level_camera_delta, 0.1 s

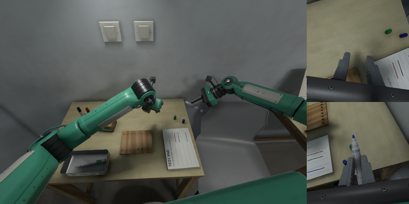R 218 557 519, -75 66 1, 6 5 100, 13. L 0 526 454, 18 92 35, 89 0 -45, 30. Base. Head -11 46. Camera 1417, 0 72 69, 100 0 0

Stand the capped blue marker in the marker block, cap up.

R504495527505493516487 L553517499499510500500 B500500500
